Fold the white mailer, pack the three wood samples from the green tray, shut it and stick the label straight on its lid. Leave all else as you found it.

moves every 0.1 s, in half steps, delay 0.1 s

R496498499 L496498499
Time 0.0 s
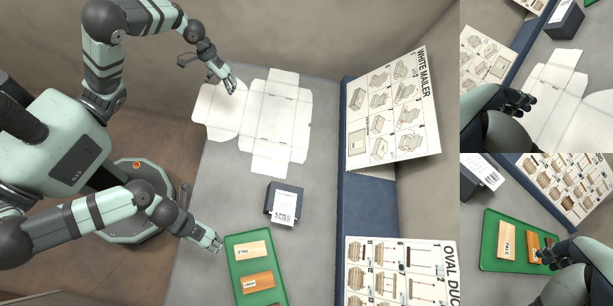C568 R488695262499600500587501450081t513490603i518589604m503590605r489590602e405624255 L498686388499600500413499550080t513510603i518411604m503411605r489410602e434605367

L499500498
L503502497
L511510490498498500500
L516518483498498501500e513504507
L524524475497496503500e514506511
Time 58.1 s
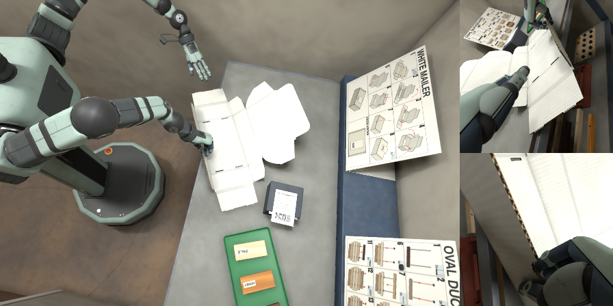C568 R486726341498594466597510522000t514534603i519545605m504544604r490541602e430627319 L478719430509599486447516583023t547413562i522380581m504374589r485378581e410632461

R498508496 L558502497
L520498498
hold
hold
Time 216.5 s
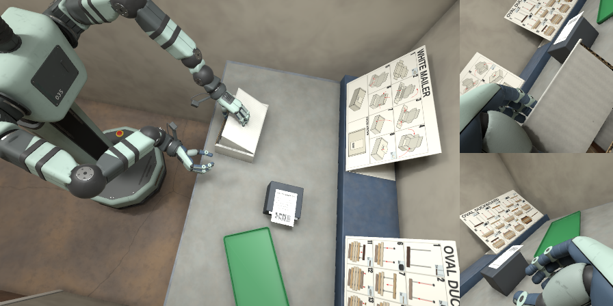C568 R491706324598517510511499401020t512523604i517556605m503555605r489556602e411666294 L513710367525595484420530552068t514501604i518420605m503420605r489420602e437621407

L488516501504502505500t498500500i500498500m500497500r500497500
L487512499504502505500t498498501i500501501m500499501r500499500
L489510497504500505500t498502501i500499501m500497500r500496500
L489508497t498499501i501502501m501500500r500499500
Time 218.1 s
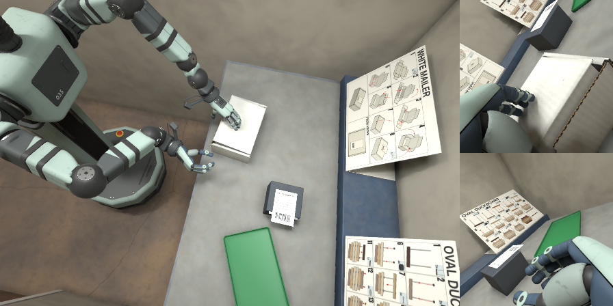C568 R491706324598517510511499401020t512523604i517556605m503555605r489556602e411666295 L503718369511599493417513554080t513513602i518407603m504404603r489407601e435620404

L490516503m500506502
Li499503501m500507502
hold
L494508502i499502501m500508502
R498498499499500504500 L492504502m500509502
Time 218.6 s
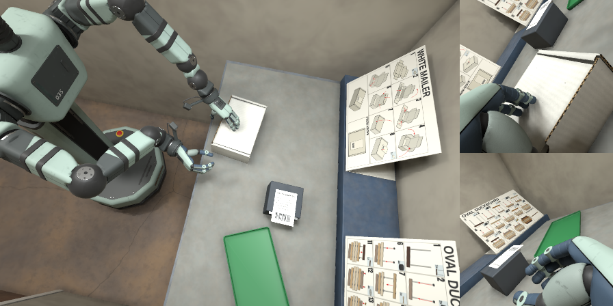C568 R491706324598517510511499401020t512523604i517556605m503555605r489556602e411666295 L503719369510599493417513555080t513513602i518409604m503404603r489407601e436620404

R494490487490494524500 L492486502m500510502
R488482474482486545500e477492457 L492462502503502503500t500500501i500503501m500507502r500501501
R486476466478482556500e475494457 L484436496502516501500t500498502m500499500r500503502
R484476467478482560500m500501500e487492477 L472426489504532501500t500493502i500504501m500499500r500507501
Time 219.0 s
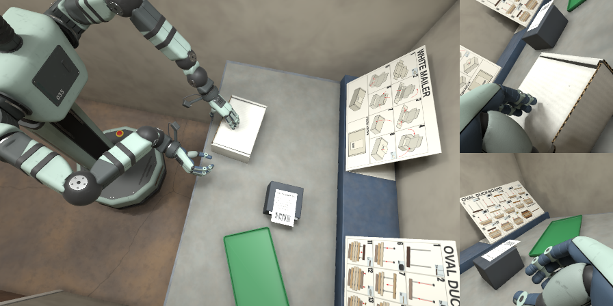C568 R490705320589543515520494402020t512523604i517556605m503555605r489556602e407666288 L501712368509599494419511558080t513513602i518412605m503411605r489408601e433615405

R486476465478482560500 L463444486507546502500t500497501m500503500r500501501
R485476463478482560500t500498500i500502500m500502500r500502500e502436493 L458470485507556502500t500496501i500504500m500506500r500502500
R482478451478482560500e501412489 L456484483505560503500t500495501i500505500m500506500r500505500
R479480441478484560500t500498500m500502500e494408493 L455488482505562503500t500493501i500505500m500506501
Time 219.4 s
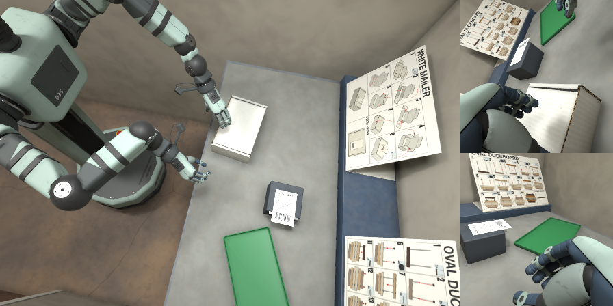C568 R486701312560578515536491407023t512522604i517557605m503557605r489558602e406655285 L493704365506600496446507584078t513508604i517418605m503416605r489414602e431611409

R470480425478484560500t500497500i500503500m500503500r500503500e485418490 L453486480506562500500t500491501i500505500m500506501r500507500
R465480412479484558500t500498500i500502500m500502500r500501500e481424491 L453486480506560500500t500492500i500505500m500507500r500506500
R458486396489492555500t500495500i500504500m500504500r500504500e477430492 L451488481507560502500t500494499i500505500r500507500
R455488386502504549500t500498500i500501500m500501500r500501500e478436496 L453488480507562502500t499495499i500505500m500505500r500505500
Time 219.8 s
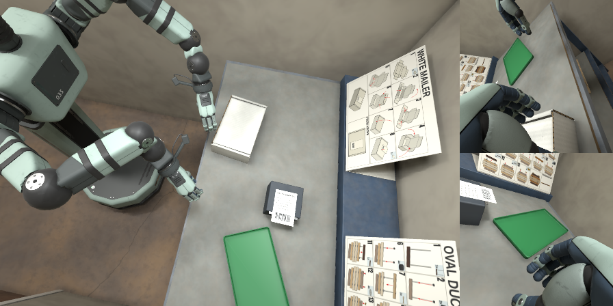C568 R478699293522597508548496412029t512519604i518560605m503560605r489560602e402638283 L483701361503600498487502599060t513497605i517424605m504423605r489422602e432612409

R453494385517524537500t500496500i500504500m500504500r500504500e478448496 L453488482507562502500t499493499i500505500m500505500r500507500
R454500388528538525500e483460499 L453488482505560503500t500495500i500506500m500506500r500506500
R456502398535548515500r500503500e487476498 L451488481505560503500t500494500i500505500m500508500r500508500
R460502410538552508500e493490498 L455488482505556503500i500505500m500505500r500505500
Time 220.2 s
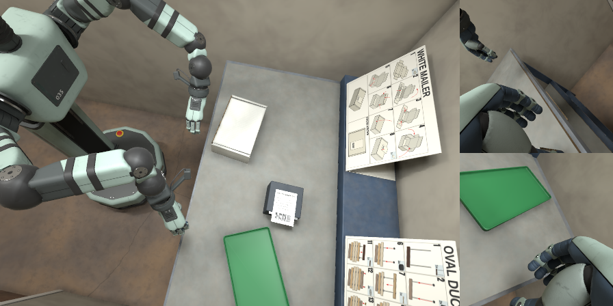C568 R468699270505597523525521405036t512515604i518564605m503564605r489564602e397629281 L474699357502600501531498595047t513491605i517431605m504431605r489430602e434615407

R461506420537554504500e500500500 L470492490504536501500t500496500i500505500m500505500r500505500
R462508425536556502500e507508504 Lt500496500i500505500m500505500r500505500
R463508429536556502500e515518508 Lt500496500
R463508429537554500500e526530511 Lm500501500r500502500
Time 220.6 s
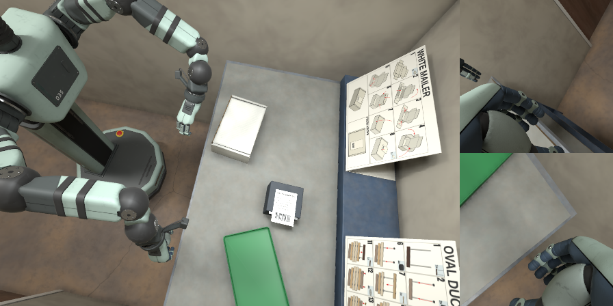C568 R461700254517588544487546412037t512515604i518564605m503564605r489565602e397630281 L471698355502600503546496589036t513486605i517437605m504437605r489436602e435617406

R465508429537554500500e530546512 Lt501490498i500506499m500502499
R467506435534550501500e532562510 Lt500499500i500501500m500501500
R477500463521532500500e521548507 Li500499500m500500501
R489498491 Lm500499501
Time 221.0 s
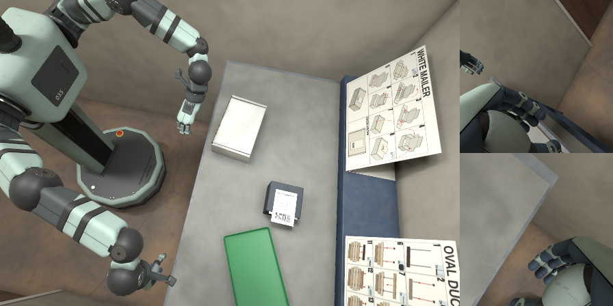C568 R456701241533577554461563433037t512515604i518564605m503564605r489565602e402639282 L471698355502600503546496589031t513482604i517439605m504438605r489437602e435617406

hold
hold
hold
hold
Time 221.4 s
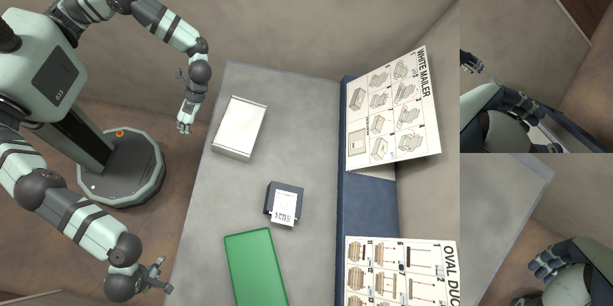C568 R456701241534577554461564434037t512515604i518564605m503564605r489565602e402639282 L471698356502600503546497589033t513483605i517438605m504437606r489437602e435617406

R495500505
R494498508 L497498503
R494498508
L497498505
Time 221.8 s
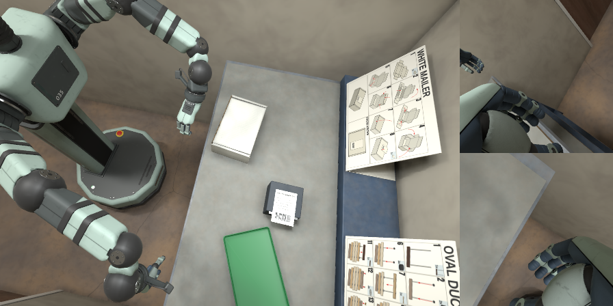C568 R456701242534577554461564434037t512515604i518564605m503564605r489565602e401639282 L471698356502600503546497589033t513483605i517438605m504437606r489437602e435617406

hold
hold
B502500501
B507500505
B515500511
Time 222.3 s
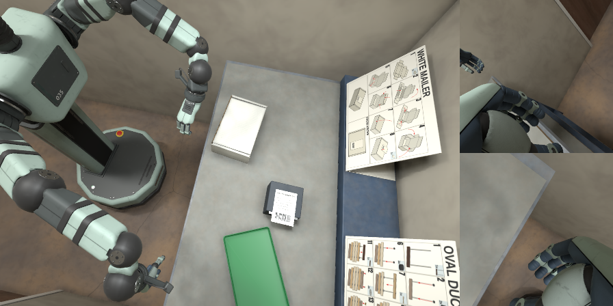C568 R456701242534577554461564434037t512515604i518564605m503564605r489565602e403639282 L471698356502600503546496589033t513483605i517438605m504437606r489437602e435617406

B524501518
B533501524
B540501529
B545501532
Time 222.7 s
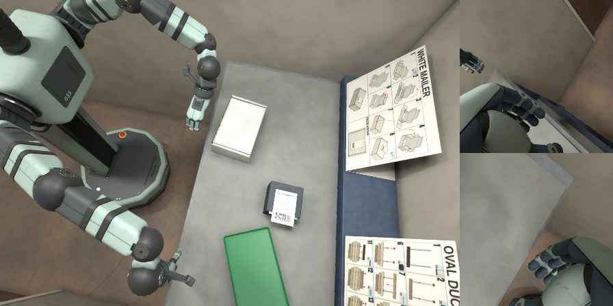C568 R474701246530577556465564432037t512515604i518564605m503564605r489565602e422639283 L483698360501600503541497591033t513483605i517438605m504437606r489437602e446618409

B548502535
B550502536
B551502537
B550502536
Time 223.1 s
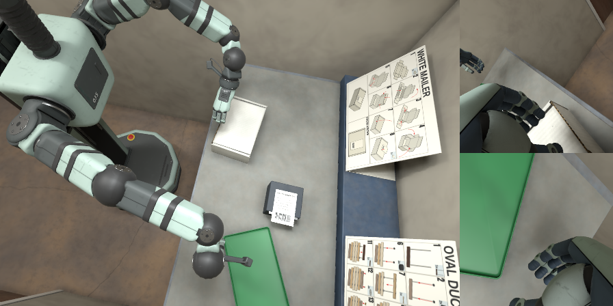C568 R508701255525577559471564429037t512515604i518564605m503564605r489565602e452639287 L504698370501600503531497595033t513483605i517438605m504437606r489437602e463617415

B547502535
B543502531
B537502527
B530501521
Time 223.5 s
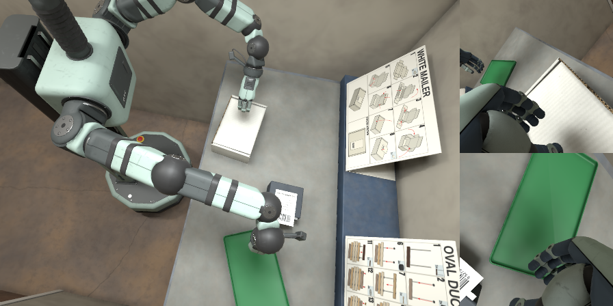C568 R538701267519577561478564426037t512515604i518564605m503564605r489565602e478639293 L524698381500600503522497598033t513483605i517438605m504437606r489437602e477617421

B521500515
B512500509
hold
hold
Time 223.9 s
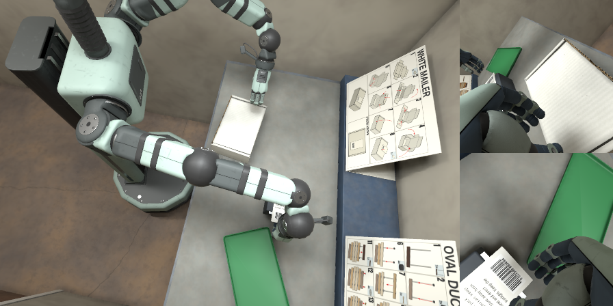C568 R551701273516577562481564425037t512515604i518564605m503564605r489565602e486638295 L532698386500600503518497598033t513483605i517438605m504437606r489437602e482616424

hold
hold
hold
hold
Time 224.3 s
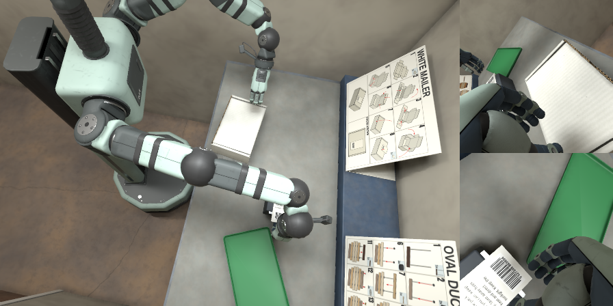C568 R550701273516577562481564425037t512515604i518564605m503564605r489565602e486639295 L531698386501600503518497598033t513483605i517438605m504437606r489437602e482617424

hold
hold
R500516500
R506538498500498500500
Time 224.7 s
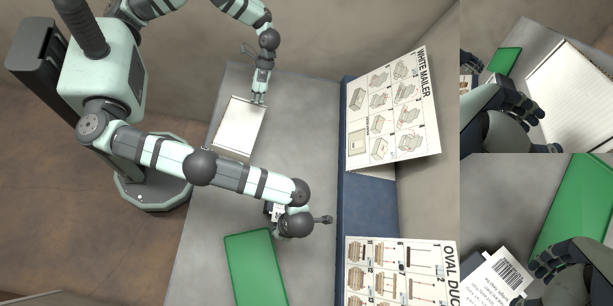C568 R550701273516577562482564425037t512515604i518564605m503564605r489565602e487640296 L531698386501600503518497598033t513483605i517438605m504437606r489437602e482617424

R508550498
R508548500
R504546506
R500540514
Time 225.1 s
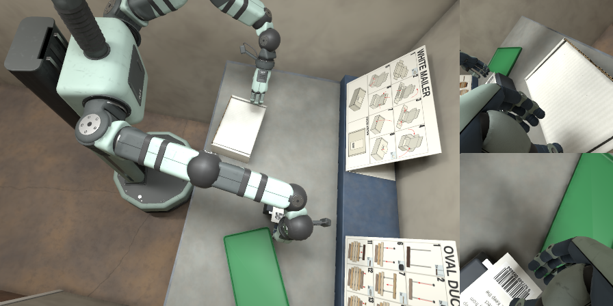C568 R552712272515577562482564425037t512515604i518564605m503564605r489565602e488648296 L531698386500600503518497598033t513483605i517438605m504437606r489437602e482617424

R496524512
hold
hold
R496498504
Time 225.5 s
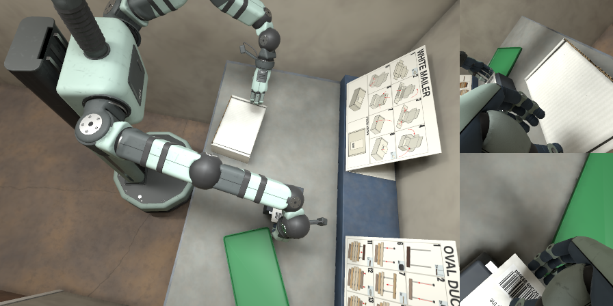C568 R553716273516577562482564425037t512515604i518564605m503564605r489565602e488649296 L531698386501600503518497598033t513483605i517438605m504437606r489437602e482617424

Rt500504500i500497500m500496500r500497500
Rt500505500i500496500m500495500r500495500
Rt500505500i500495500m500495500r500495500
Rt500504500i500496500m500495500r500495500
Rt500504500i500496500m500495500r500495500
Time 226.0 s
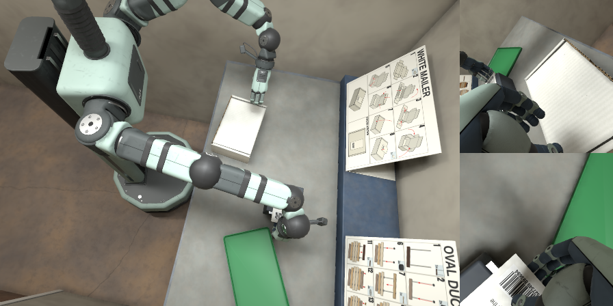C568 R553716273516577562482564425026t512520604i518559605m503558605r489559602e488650296 L531698386501600503518497598033t513483605i517438605m504437606r489437602e482617424

Rt500504500i500496500m500495500r500495500
Rt500504500i500496500m500494500r500495500
Rt500504500i500496500m500494500r500495500
Rt500504500i500496500m500494500r500495500
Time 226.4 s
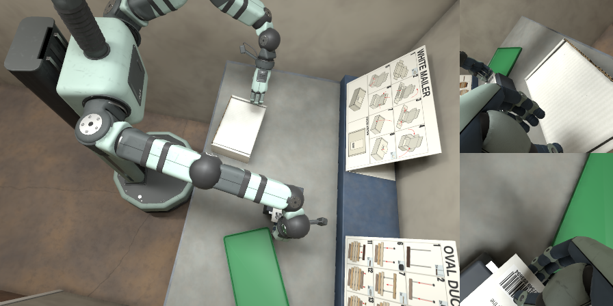C568 R553716273516577562482564425015t512525604i518554605m503551606r489553602e488650296 L531698386501600503518497598033t513483605i517438605m504437606r489437602e482617424

Rt500504500i500496500m500494500r500495500
Rt500504500i500495500m500494500r500495500
Rt500505500i500495500m500494499r500495500
Rt500505500i500495500r500495500
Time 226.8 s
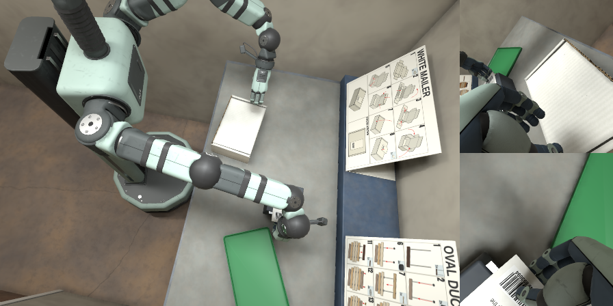C568 R553716273516577562482564425004t513529605i518549605m503544606r489547602e488650296 L531698386501600503518497598033t513483605i517438605m504437606r489437602e482617424

Rt500502500i500495500r500496500
Rt500500499i500495500
Rt501506498i500498499r500496500
Rt501513496i500496498m500497499r500496500
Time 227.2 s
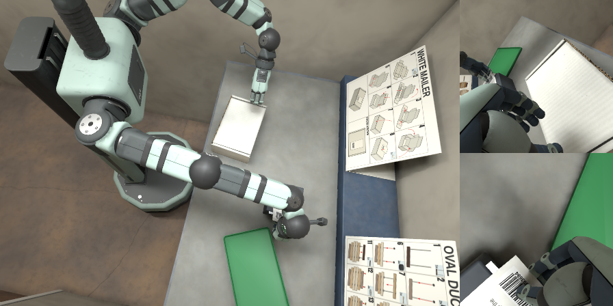C568 R553716273516577562482564425001t513529605i518545606m503543605r489542602e488650296 L531698386501600503518497598033t513483605i517438605m504437606r489437602e482617424

Rt502519493i499493496m500496498
Rt502519493
Rm501495497
R494490500
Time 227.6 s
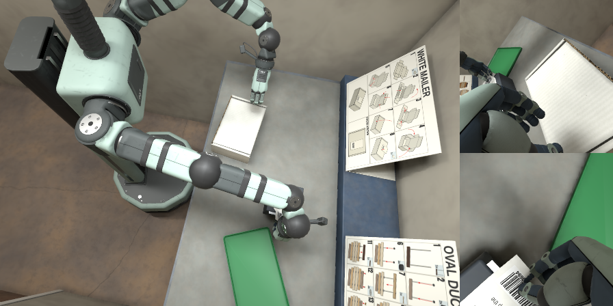C568 R553716274516577562482564425000t513533604i517544604m503543605r489539602e488650296 L531698386501600503518497598033t513483605i517438605m504437606r489437602e482617424

R492470496t502516494i500493497
R492444492498500500500m500494497
R492420494
R492406500
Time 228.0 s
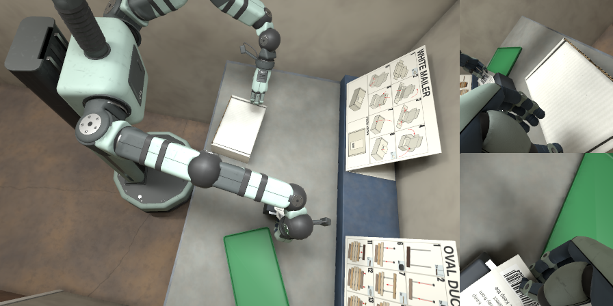C568 R553706272516577562482564425000t513535604i517544604m503542605r489539602e488644296 L531698386500600503518497598033t513483605i517438605m504437606r489437602e482617424

R494404504
R494424504
R496462504t500513495
R496490502
